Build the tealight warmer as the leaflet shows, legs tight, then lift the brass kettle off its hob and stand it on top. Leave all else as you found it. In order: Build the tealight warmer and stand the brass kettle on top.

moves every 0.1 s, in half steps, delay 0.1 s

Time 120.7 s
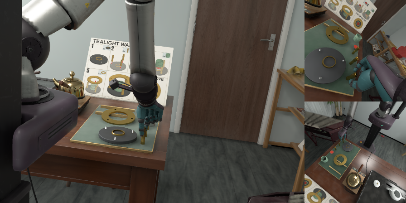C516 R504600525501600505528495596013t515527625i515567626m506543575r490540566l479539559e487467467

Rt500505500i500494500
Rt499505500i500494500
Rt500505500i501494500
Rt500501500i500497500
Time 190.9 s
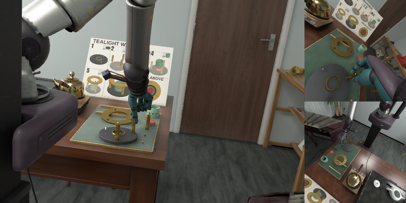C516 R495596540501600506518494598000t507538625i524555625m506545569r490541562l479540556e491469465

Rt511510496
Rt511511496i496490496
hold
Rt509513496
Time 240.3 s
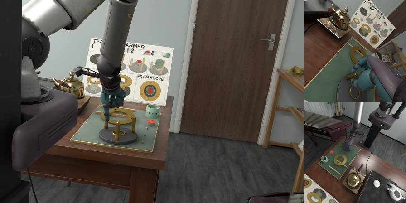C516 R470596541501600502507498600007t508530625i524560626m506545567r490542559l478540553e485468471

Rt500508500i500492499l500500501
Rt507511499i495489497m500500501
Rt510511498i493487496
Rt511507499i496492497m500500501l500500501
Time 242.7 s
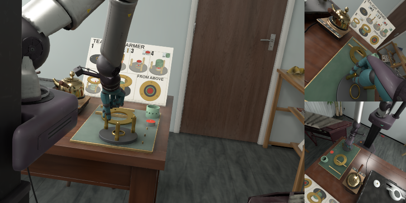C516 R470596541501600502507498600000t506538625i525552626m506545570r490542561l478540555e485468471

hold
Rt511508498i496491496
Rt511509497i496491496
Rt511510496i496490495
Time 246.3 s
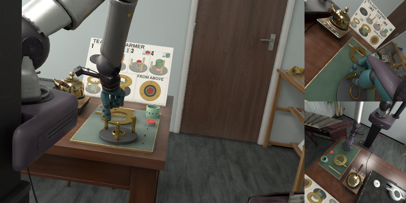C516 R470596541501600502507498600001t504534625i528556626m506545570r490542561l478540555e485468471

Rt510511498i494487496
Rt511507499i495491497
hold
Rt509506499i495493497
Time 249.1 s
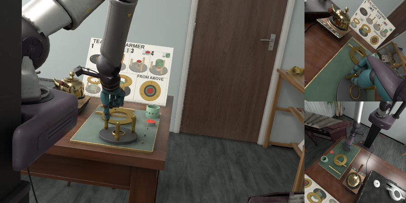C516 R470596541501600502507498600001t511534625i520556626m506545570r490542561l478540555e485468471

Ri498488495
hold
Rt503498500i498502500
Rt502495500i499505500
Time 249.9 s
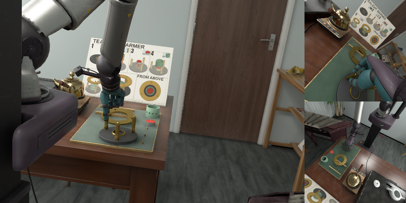C516 R470596541501600502507498600009t514529625i519561626m506545570r490542561l478540555e485468471

Rt492507499i508494499
Rt500508499i501492498
Rt507511498i496489497
Rt510511498i494488496
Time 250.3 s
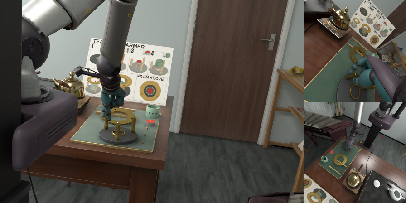C516 R470596541501600502507498600000t505537624i527553625m506545570r490542561l478540555e485468471

Rt510507499i495492498
Rt510507499
Ri496492497
Rt511509498i496491496
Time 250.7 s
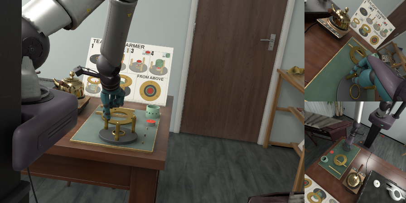C516 R470596541501600502507498600000t507536625i524553626m506545570r490542561l478540555e485468471

Rt511510497i496491496
Rt511511496i495490495
hold
Rt509513495
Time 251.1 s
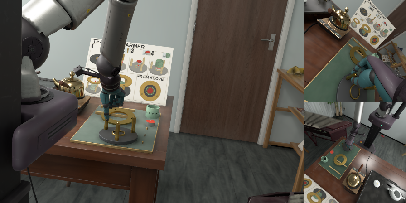C516 R470596541501600502507498600002t512534625i519556626m506545570r490542561l478540555e485468471

hold
Rt503499500i499501500
Rt502496500i499504500
Rt501496500i499504500
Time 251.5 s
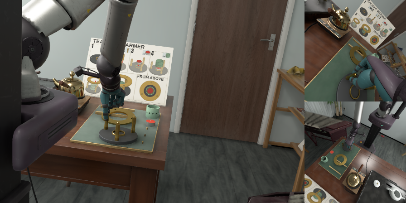C516 R470596541501600502507498600004t517532625i516558626m506545570r490542561l478540555e485468471

Rt497497500i503503500
Rt491500500i508500500
Rt487504500i511496500
Rt488506500i510494500
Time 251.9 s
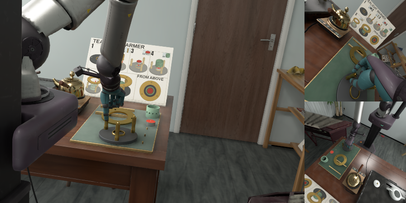C516 R470596541501600502507498600009t511529625i521561626m506545570r490542561l478540555e485468471

Rt496508499i504493499
Rt504510499i497490498
Rt510512498i494488496
Rt511507499i495491497
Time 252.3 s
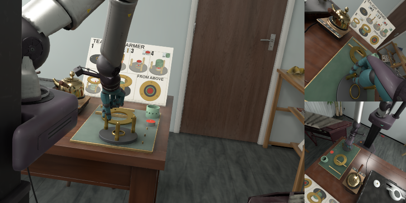C516 R470596541501600502507498600000t505537625i526552626m506545570r490542561l478540555e485468471

hold
Rt510506499i496492497
Rt509507498i495492496
Rt510508497
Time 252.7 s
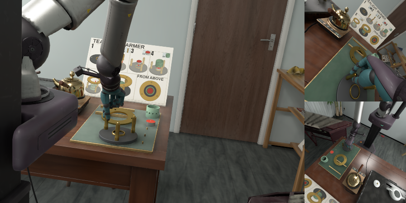C516 R470596541501600502507498600000t509537625i524553626m506545570r490542561l478540555e485468471

Rt510510496i496490495
Rt510511496i497489496
hold
hold
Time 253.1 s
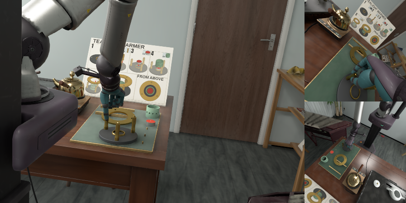C516 R470596541501600502507498600002t514534625i519557626m506545570r490542561l478540555e485468471

Rt503500500i498500500
Rt502497500i498503500
Rt501495499i498504499
Rt498496499i500503499
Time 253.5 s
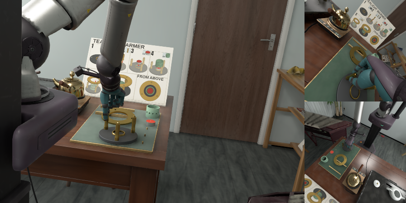C516 R470596541501600502507498600006t518531625i516559627m506545570r490542561l478540555e485468471

Rt493498500i506501500
Rt488503500i510498500
Rt487506500i511495500
Rt493507500i507494500
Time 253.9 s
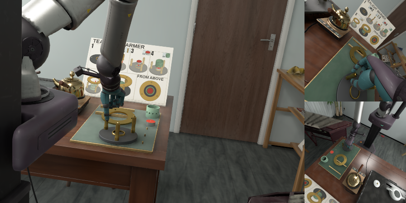C516 R470596541501600502507498600007t508530625i524560626m506545570r490542561l478540555e485468471

Rt501509500i500492499
Rt508511499i494488497
Rt510512498i493487496
Rt511507499i496492497
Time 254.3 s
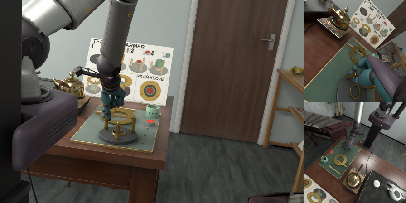C516 R470596541501600502507498600000t506537625i526553626m506545570r490542561l478540555e485468471

Ri497492497
Rt511508498i496492496
Rt511509497
Rt511510496i496490495
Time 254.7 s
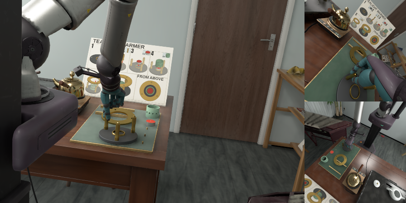C516 R470596541501600502507498600000t508536625i523555626m506545570r490542561l478540555e485468471

Rt511511496i497489495
Rt510512496i497488495
Rt509513496
hold
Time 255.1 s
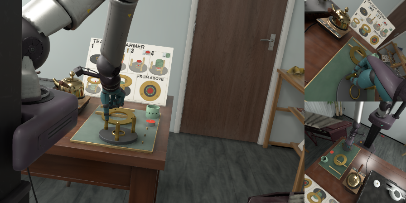C516 R470596541501600502507498600003t514533625i517557626m506545570r490542561l478540555e485468471

Rt503499500i499502500
Rt502496500i499504500
Rt500495500i499504500
Rt496497500i503502500
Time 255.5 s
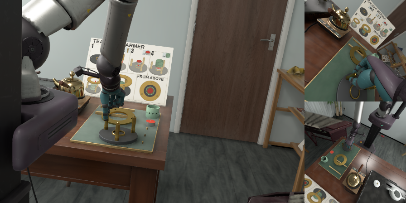C516 R470596541501600502507498600007t517531625i516560626m506545570r490542561l478540555e485468471

Rt490501500i509499500
Rt487505500i511496500
Rt490507499i509494499
Rt498508499i503493499
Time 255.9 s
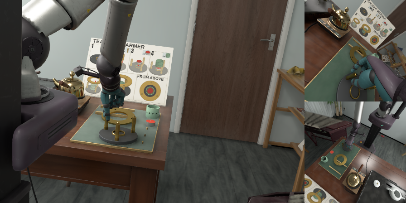C516 R470596541501600502507498600005t506532625i526559626m506545570r490542561l478540555e485468471

Rt506510499i497490498
Rt510511498i494488496
Rt511507499i495491497
hold
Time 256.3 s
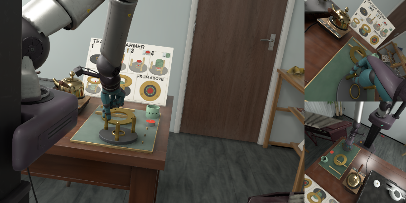C516 R470596541501600502507498600000t506538625i526552625m506545570r490542561l478540555e485468471

Ri496492497
Rt510509498i495492496
Rt511509497i495491496
Rt511511496
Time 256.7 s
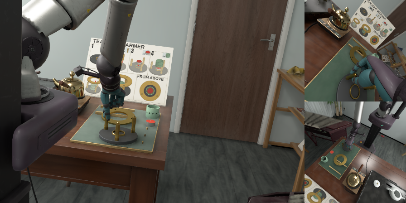C516 R470596541501600502507498600000t508535625i522555626m506545570r490542561l478540555e485468471

Rt511512496i497489496
hold
hold
Rt504500500i498501500
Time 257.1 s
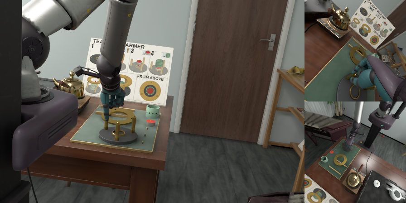C516 R470596541501600502507498600003t514533625i518557626m506545570r490542561l478540555e485468471

Rt503497499i498503499
Rt502496499i498504499
Rt498496499i501503499
Rt492499500i506501500
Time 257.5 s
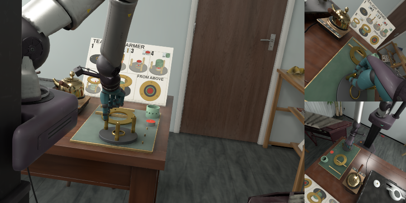C516 R470596541501600502507498600007t517530624i515560626m506545570r490542561l478540555e485468471

Rt488503500i511497500
Rt488506500i511494500
Rt495507500i506493500
Rt503509500i499491499
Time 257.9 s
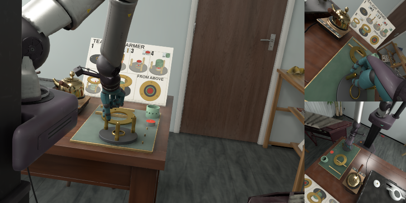C516 R470596541501600502507498600003t504533624i528557626m506545570r490542561l478540555e485468471

Rt509512499i494488497
Rt510511498i494488496
Rt510507499i495492497
hold
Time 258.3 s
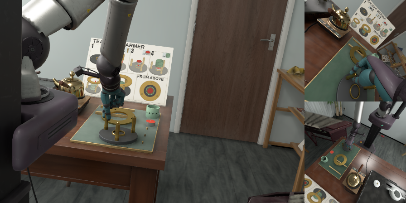C516 R470596541501600502507498600000t506538625i525552626m506545570r490542561l478540555e485468471

Rt511508498
Rt511509497i496491496
Rt511510496i495491495
Rt511511496
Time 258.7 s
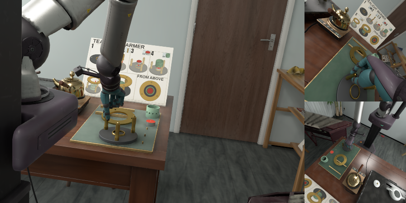C516 R470596541501600502507498600000t509535625i522555626m506545570r490542561l478540555e485468471

Rt510513496i497488495
hold
Ri501487496
Rt502498500i500502500
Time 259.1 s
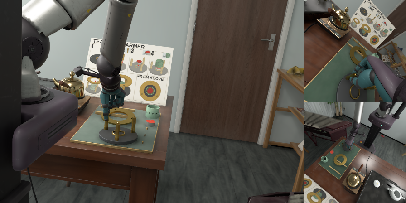C516 R470596541501600502507498600003t517533625i516558626m506545570r490542561l478540555e485468471

Rt501495500i499504500
Rt499495499i499504499
Rt494498500i504502500
Rt489502500i510499500
